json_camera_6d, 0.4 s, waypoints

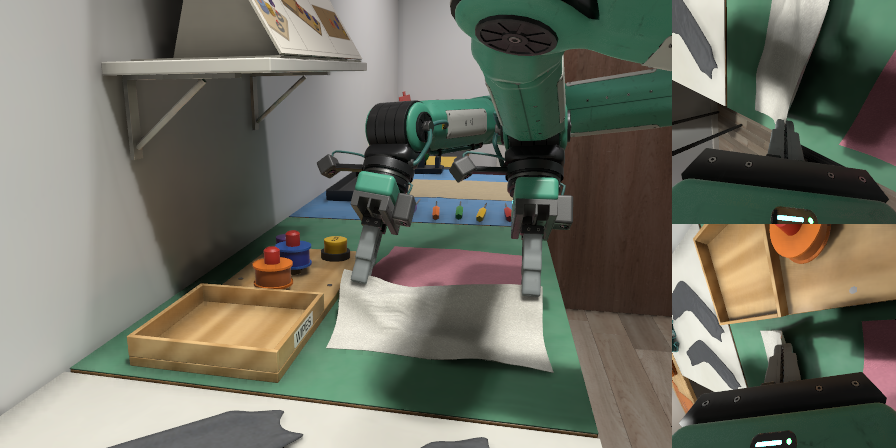R 33 65 774, -26 94 -22, 23 28 93, 2. L 234 76 722, -11 96 -26, 22 28 93, 2. Base. Camera 313, -2 -97 -24
{"right": {"position": [0.033, 0.065, 0.774], "rotation": [-0.939, -0.187, 0.288, 0.229, 0.284, 0.931], "gripper": 0.002}, "left": {"position": [0.234, 0.076, 0.722], "rotation": [-0.968, -0.048, 0.247, 0.224, 0.281, 0.933], "gripper": 0.002}, "base": [0.000, 0.000, 0.000]}

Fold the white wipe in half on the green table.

{"right": {"position": [0.046, 0.092, 0.827], "rotation": [-0.940, -0.180, 0.289, 0.235, 0.272, 0.933], "gripper": 0.000}, "left": {"position": [0.246, 0.102, 0.775], "rotation": [-0.967, -0.057, 0.248, 0.225, 0.261, 0.939], "gripper": 0.000}, "base": [0.000, 0.000, 0.000]}
